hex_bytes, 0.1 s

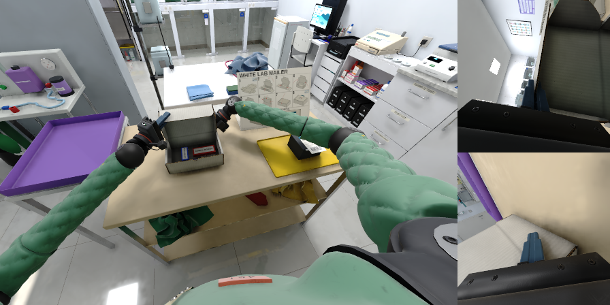R -119 575 647, -71 58 -40, 57 81 15, 0. L -246 399 563, 42 -15 90, -5 98 19, 2. Base. Head -14 47. Camera 1443, 0 74 68, 100 0 0

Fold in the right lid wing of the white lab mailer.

800800800800800800FFC7F87D980470A7FD73FFFF800800800800800
